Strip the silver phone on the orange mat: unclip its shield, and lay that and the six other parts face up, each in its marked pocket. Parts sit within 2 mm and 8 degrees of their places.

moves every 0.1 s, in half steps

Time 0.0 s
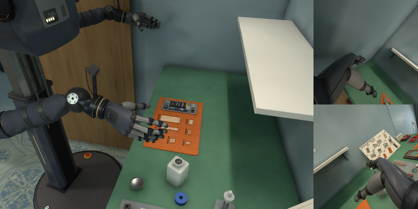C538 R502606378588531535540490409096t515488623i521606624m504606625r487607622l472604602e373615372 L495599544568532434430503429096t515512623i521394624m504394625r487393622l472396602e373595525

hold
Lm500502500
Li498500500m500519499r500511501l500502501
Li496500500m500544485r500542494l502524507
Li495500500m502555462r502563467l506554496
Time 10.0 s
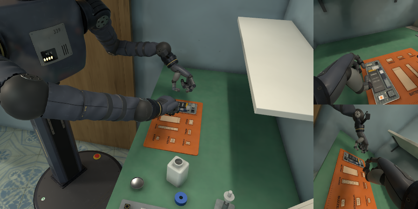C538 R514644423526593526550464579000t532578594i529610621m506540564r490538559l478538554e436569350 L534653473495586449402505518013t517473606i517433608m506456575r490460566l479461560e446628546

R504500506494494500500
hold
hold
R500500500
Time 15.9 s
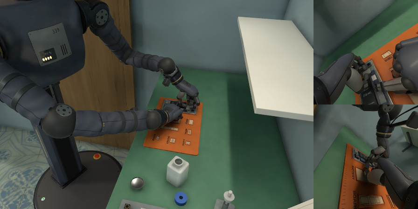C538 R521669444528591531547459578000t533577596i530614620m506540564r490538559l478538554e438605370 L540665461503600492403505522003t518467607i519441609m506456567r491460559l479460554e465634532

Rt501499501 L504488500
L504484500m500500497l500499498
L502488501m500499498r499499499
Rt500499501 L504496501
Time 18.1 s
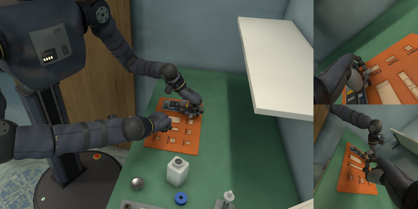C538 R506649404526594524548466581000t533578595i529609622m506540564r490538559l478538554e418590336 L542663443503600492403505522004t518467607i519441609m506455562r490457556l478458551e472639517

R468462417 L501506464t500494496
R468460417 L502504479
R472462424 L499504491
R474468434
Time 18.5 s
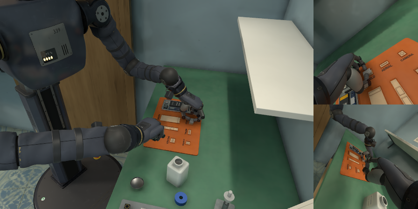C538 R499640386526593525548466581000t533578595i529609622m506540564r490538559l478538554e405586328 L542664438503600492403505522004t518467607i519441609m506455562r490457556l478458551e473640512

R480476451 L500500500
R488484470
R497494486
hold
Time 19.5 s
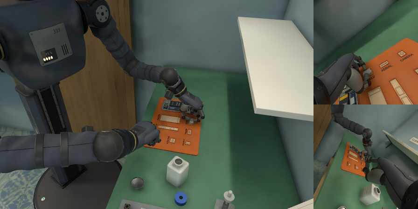C538 R496637379525594525548466581000t533578595i529609622m506540564r490538559l478538554e401584325 L542664438503600492403505522004t518467606i519441609m506455562r490457556l478458551e473640512

L496498500
hold
hold
L498504499500498500500
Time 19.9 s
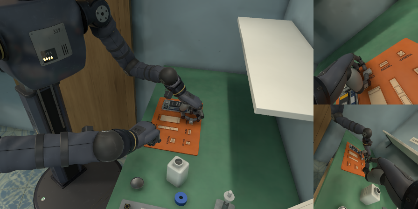C538 R496637379525594525548466581000t533578595i529609622m506540564r490538559l478538554e401584325 L541664438503600492403505522004t518467606i519441609m506455562r490457556l478458551e473640512

L497508501
R498500499 L497510501
L500508500t500495498i500506497
L500506500t500498499i500502499
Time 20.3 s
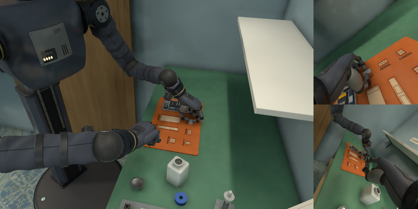C538 R496637379525594525548466581000t533578595i529609622m506540564r490538559l478538554e401584325 L541666438503600492402505521005t518467607i519441609m506455562r490457556l478458551e472641512

Lt500501500i500499500
Lt500502500i500498500
L500502500t500504500i500496500
Lt500505501i500495500
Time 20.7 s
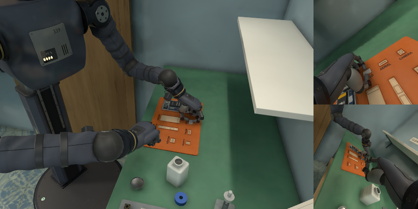C538 R496637379525594525548466581000t533578595i529609622m506540564r490538559l478538554e401584325 L541666438503600492402505521008t518470606i519439609m506455562r490457556l478458551e472641512

Lt499508501i499491500m500501505r500501502l500502504
Lt499503500i498491499m500501506r500502506l500501503
L500498500t500498499i499498499m500500506r500502506l501502506
L500490500i499503499m500500506r500501503l500500503
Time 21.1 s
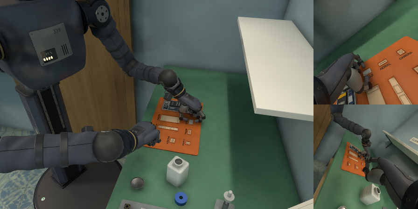C538 R496637379525594525548466581000t533578595i529609622m506540564r490538559l478538554e401584325 L541666438503600492402505521014t518473606i518432608m506455569r490459562l478460556e472641512

L500482504496500500500i500504500m500501505r500500502l500500503
L502478516488500502500t500499500m500501504r500500502l500500502
L506482535479500505500i500501500m500500502
L509490553469500507500i500501500r500500502
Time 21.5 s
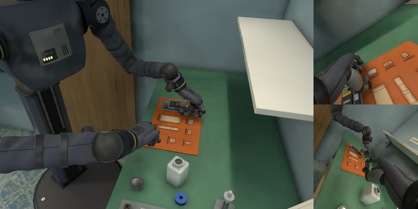C538 R496637378525594525548466581000t533578595i529609622m506540564r490538559l478538554e401584325 L542662443501598480402505521011t518471606i517435608m506456573r490459564l478460558e470640517

L508498561465500508500m500500501r500500502l501500501
L508502557465502508500
L507506543467500507500
L505506530477500504500l500501501
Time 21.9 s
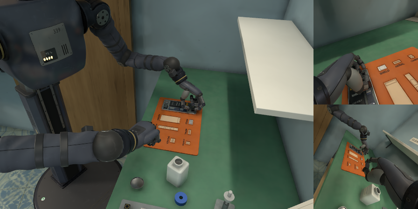C538 R496637379525594525548466581000t533578595i529609622m506540564r490538559l478538554e401584325 L543662453496590456402505519010t518471606i517435608m506457574r490459566l479460559e462636530

L502504516486500503500
L502500507
hold
L500500500
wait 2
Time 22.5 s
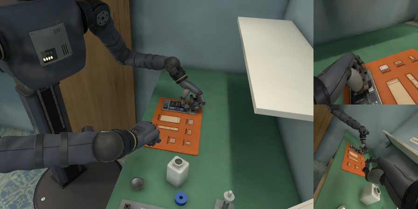C538 R496637378525594525548466581000t533578595i529609622m506540564r490538559l478538554e401584325 L543662454495588453402505519010t518471606i517435608m506457574r490459566l479461560e460635532

L505508498500498500500
L512516498
L509516499501498498500
L503510499
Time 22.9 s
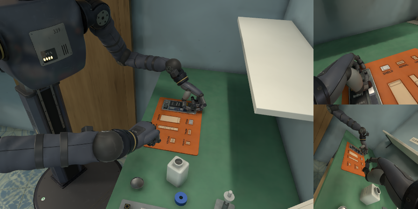C538 R496637378525594525548466581000t533578595i529609622m506540564r490538559l478538554e401584325 L545665454496588453402505518010t518471606i517435608m506457574r490459566l479461560e461636531

L498504499
hold
Lt499496500i500504500
Li500505500
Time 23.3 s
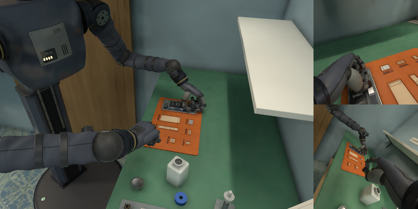C538 R496637378525594525548466581000t533578595i529609622m506540564r490538559l478538554e401584325 L545665454496588453402505518009t518470606i518436608m506457574r490459566l479461560e460636531

Li501505500
Lt500497501i501505500
Li501505500
Lt499498500i500505500
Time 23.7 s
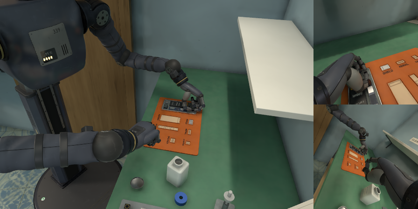C538 R496637379525594525548466581000t533578595i529609622m506540564r490538559l478538554e401584325 L545665454496588453402505518003t519467607i519442609m506456574r490459566l479461560e460636531

Lt499501499i500501499
Lt499500498i500502497m500500498r500500498l500500498
Lm500500497r500500497
Lt499498499i500504499m500500497l501500497
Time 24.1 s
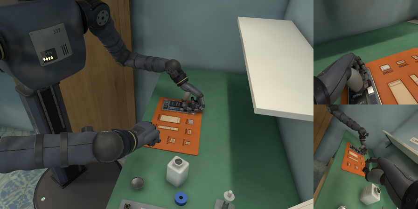C538 R496637378525594525548466581000t533578595i529609622m506540564r490538559l478538554e401584325 L545665454496588453402505518003t518467606i518442607m506456572r490459564l478461558e460636531

Lm500500497r500500497l501499498
Lm500500497r500499498
Lt499498499l500499498
hold
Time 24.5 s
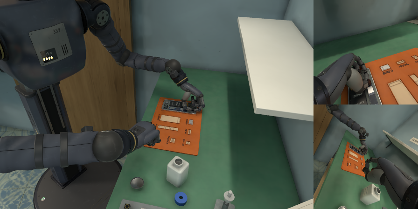C538 R496637378525594525548466581000t533578595i529609622m506540564r490538559l478538554e401584325 L545665454496588453402505518003t518467606i518442609m506456569r490459561l479460555e460636531

L500492500
L500484496
L496478477
L490480455
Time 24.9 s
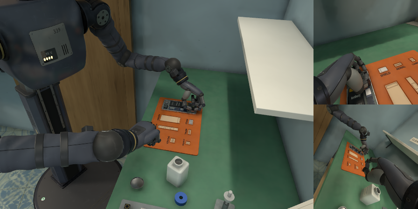C538 R496637379525594525548466581000t533578595i529609622m506540564r490538559l478538554e401584325 L544662451496588453402505518003t518467607i518442609m506456568r490459561l479460555e461636530

L485488430
L481496411
L477500399
L477500394500502500500
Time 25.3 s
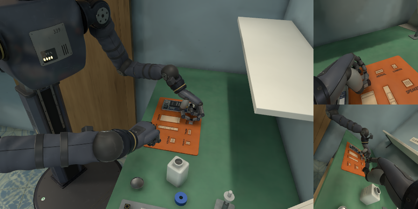C538 R496637379525594525548466581000t533578595i529609622m506540564r490538559l478538554e401584325 L540661430496588453402505518003t518467607i518442609m506456568r490459561l479460555e464642516

L477502399
L479506406
L482508420
L486508437
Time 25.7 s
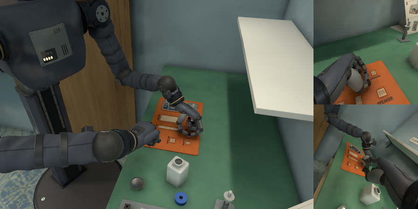C538 R496637378525594525548466581000t533578595i529609622m506540564r490538559l478538554e401584325 L535662411495588453402505519003t518467607i518442609m506456568r490459561l479460555e464646499

L489506457
L493504474e505502483
L498502488
hold
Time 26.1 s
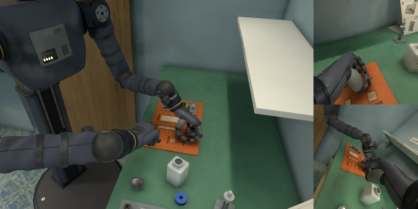C538 R496637379525594525548466581000t533578595i529609622m506540564r490538559l478538554e401584325 L534663406496588453402505519003t518467607i518442609m506456568r490459561l479460555e465647494

hold
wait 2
L500506500499496502500
L500510500499492502500
L498510499
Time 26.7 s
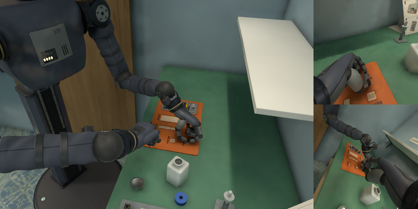C538 R496637379525594525548466581000t533578595i529609622m506540564r490538559l478538554e401584325 L534664406496588453401504516003t518467607i518442609m506456568r490459561l479460555e464647494

L498508499500498500500t500499499i501503498
L500506500t500499500i500501500
Lt500501500i500499500
L500502500t500502500i500498500
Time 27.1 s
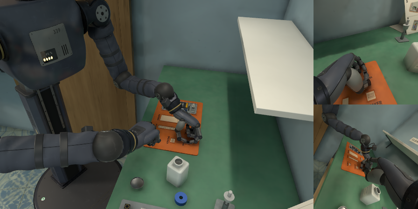C538 R496637379525594525548466581000t533578595i529609622m506540564r490538559l478538554e401584325 L534666406497588453401504515003t518467607i518442609m506456568r490459561l479460555e463647493

Lt500504500i500496500
Lt500506502i499495500
Lt499505500i499494499m500500503r500500502l500500502
Lt499502500i499499499m500500504l500501502
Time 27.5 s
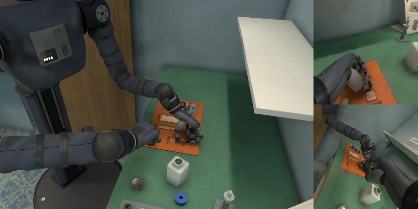C538 R496637378525594525548466581000t533578595i529609622m506540564r490538559l478538554e401584325 L534666406497588453401504515011t518472607i518437608m506456569r490459561l479460555e463647493

L500492500t500496499i500501499m500500504l500501503
L499482502r500500502
L503476514m500500502l500500502
L507474533r500500502
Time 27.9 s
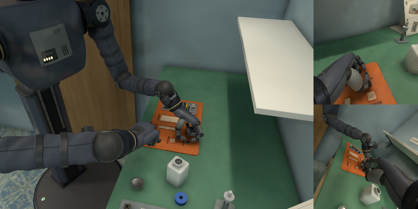C538 R496637378525594525548466581000t533578595i529609622m506540564r490538559l478538554e401584325 L534663406497588453401504515007t518469606i518437608m506457573r490459564l478461558e464647494

L511482560r500501501
L517492584500502500500r500501501
L520498598
L520500602500502500500
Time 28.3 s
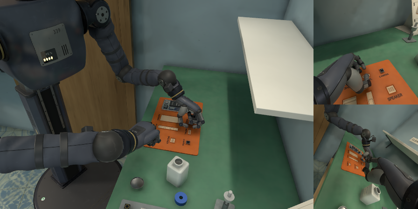C538 R496637379525594525548466581000t533578595i529609622m506540564r490538559l478538554e401584325 L538660424496588453401505516006t518468606i518437608m506457574r490460566l478461559e464645508

L519500604500502500500
L519500604500504500500
L521504601
L520508596
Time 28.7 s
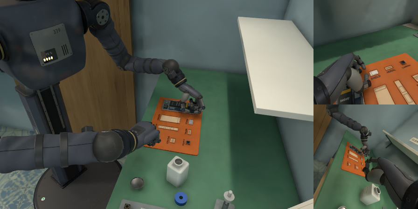C538 R496637379525594525548466581000t533578595i529609622m506540564r490538559l478538554e401584325 L542660447496588453402505518006t518468606i518437608m506457574r490460566l478461559e462638526

L515508581500502500500
L511506565
L510506547
L506504528
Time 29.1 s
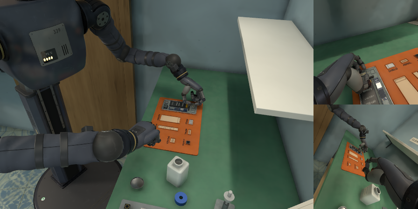C538 R496637379525594525548466581000t533578595i529609622m506540564r490538559l478538554e401584325 L545662462495588452402505519006t518468606i518437608m506457574r490460566l478461559e459633537

L503500514
L500500504
hold
hold
hold
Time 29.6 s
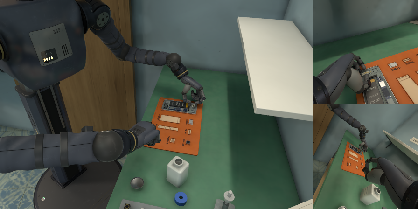C538 R496637379525594525548466581000t533578595i529609622m506540564r490538559l478538554e401584325 L546662463495588453402505519006t518468606i518437608m506457574r490460566l478461559e459632538

L504510500502502501500
L511520500
L509518499
L503510499
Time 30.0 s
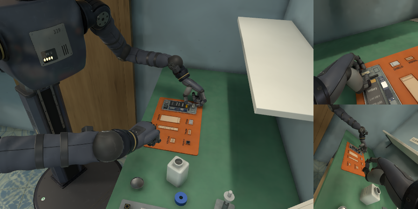C538 R496637379525594525548466581000t533578595i529609622m506540564r490538559l478538554e401584325 L547665463494588453402504520006t518468606i518437608m506457574r490460566l478461559e460632537

hold
L498504499t499496500i500504500
Li501505500
Li501505500
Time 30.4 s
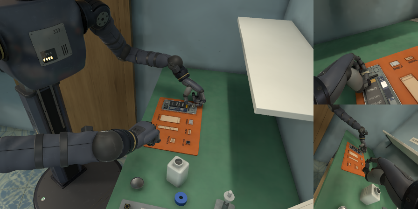C538 R496637379525594525548466581000t533578595i529609622m506540564r490538559l478538554e401584325 L547665463494588453402504520002t518466606i518441608m506457574r490460566l478461559e460632537

Lt500497500i501505500
Li500505500
Li500505500
Lt499502500i500501500
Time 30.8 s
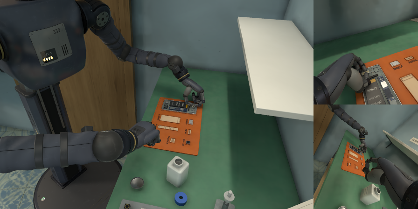C538 R496637379525594525548466581000t533578595i529609622m506540564r490538559l478538554e401584325 L547665463494588453402504520000t518465607i519445609m506457574r490460566l478461559e460632537

Lt499500499i500502498m500500499r500500499l501500499
Lm500500497r500500497l501500498
Lt500498499i501503498l500500497
Lm500500497r500500497
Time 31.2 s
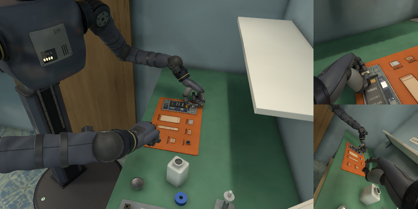C538 R496637378525594525548466581000t533578595i529609622m506540564r490538559l478538554e401584325 L547666463494588454402504520000t518465606i519445608m507457571r491460563l479461557e460632537

Lm500500497r499499498l500499498
Li500502499
hold
L500496500
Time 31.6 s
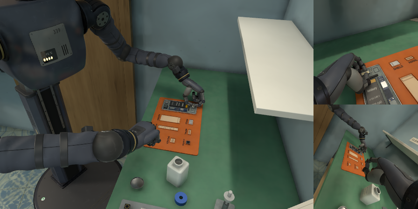C538 R496637378525594525548466581000t533578595i529609622m506540564r490538559l478538554e401584325 L547666463494588454402504520000t518465606i519445608m507457569r490459561l479460555e460632537

L500488500
L498480488
L494476472
L488482448
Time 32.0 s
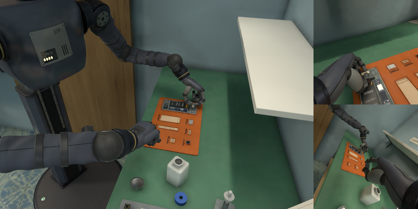C538 R496637379525594525548466581000t533578595i529609622m506540564r490538559l478538554e401584325 L546662461494588454402504520000t518465606i519445608m507457569r490459561l478460555e462633536

L484494427
L480500413
L479500406
L479502406
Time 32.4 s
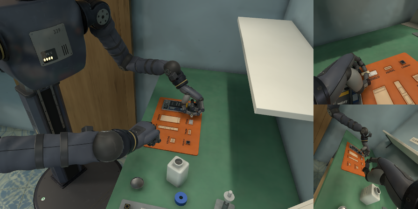C538 R496637379525594525548466581000t533578595i529609622m506540564r490538559l478538554e401584325 L542661440494588454402504520000t518465606i519445608m507457569r490459561l478460555e464639524

L479504410
L482508424
L485508438
L489508457
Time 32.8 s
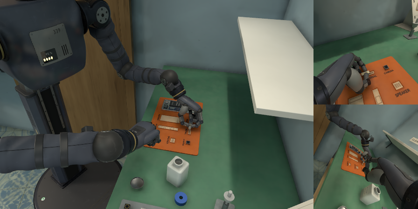C538 R496637378525594525548466581000t533578595i529609622m506540564r490538559l478538554e401584325 L538663424494588454402504520000t518465606i519445608m507457569r490459561l478460555e465644510

L493506474
L497502486
hold
hold
L500500500
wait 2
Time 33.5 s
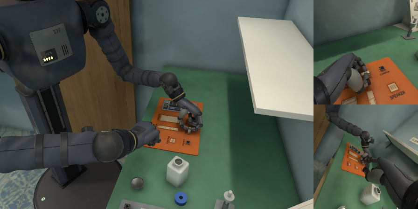C538 R496637379525594525548466581000t533578595i529609622m506540564r490538559l478538554e401584325 L538664421494588454402504520000t518465606i519445608m507457569r490459561l478460555e465645507

L500504500498498499500
L500510500499496497500
L500510500
L500506500
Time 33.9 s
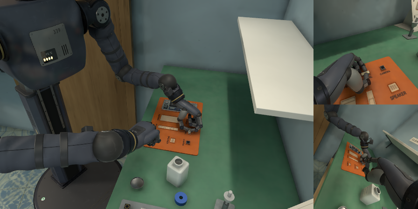C538 R496637379525594525548466581000t533578595i529609622m506540564r490538559l478538554e401584325 L538665421496588453402505518000t518465606i519445608m507457569r490459561l478460555e463645507

L500504500t500499500i500501500
L500504500t500501500i500499500
Lt500502500i500498500
Lt500504500i500496500
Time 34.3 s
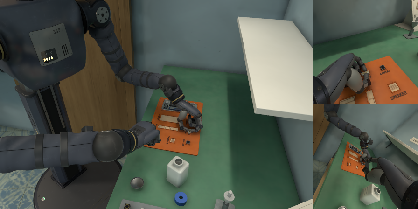C538 R496637379525594525548466581000t533578595i529609622m506540564r490538559l478538554e401584325 L538666421496588453402506518001t518466606i519444608m507457569r490459561l478460555e463645507

Lt500505500i499495500
hold
L500498500t500504500i499494500m500500501r500500501l500500501
L500490500t500501500m500500502r500500502l500500502
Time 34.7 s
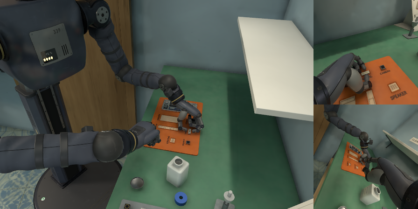C538 R496637379525594525548466581000t533578595i529609622m506540564r490538559l478538554e401584325 L538666421496588453402505518010t518472606i518438608m507457569r490459562l478460556e463645507

L497480501r500501503
L490474515m500500504r500501503l500500502
L481474533r500500502
L467484558m500500503r500500502
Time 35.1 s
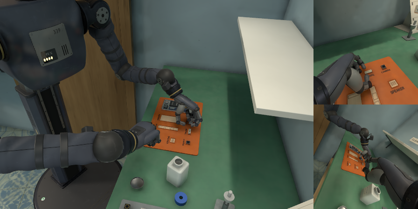C538 R496637378525594525548466581000t533578595i529609622m506540564r490538559l478538554e401584325 L536661424496588453402506518010t518471606i518436608m507457573r490460565l478460558e462645510

L454496579
L446500588499502502500l501501501
L445500590
L447504587
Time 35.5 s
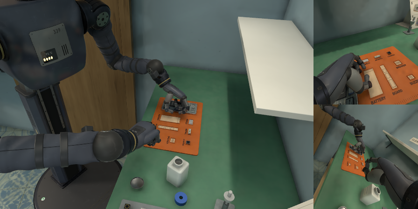C538 R496637379525594525548466581000t533578595i529609622m506540564r490538559l478538554e401584325 L523660446496588453402505519010t518471606i518435608m507457574r490460566l479460559e449640528

L451506582l500501501
L458508569
L465508555
L476506538
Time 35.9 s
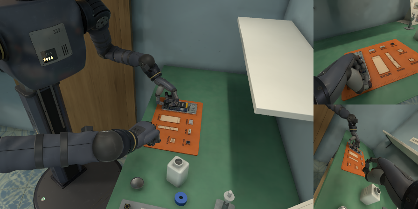C538 R496637379525594525548466581000t533578595i529609622m506540564r490538559l478538554e401584325 L515662459496588453402505519010t518471606i518435608m507457574r490460566l478461560e435631542

L487504523
L494502510
hold
hold
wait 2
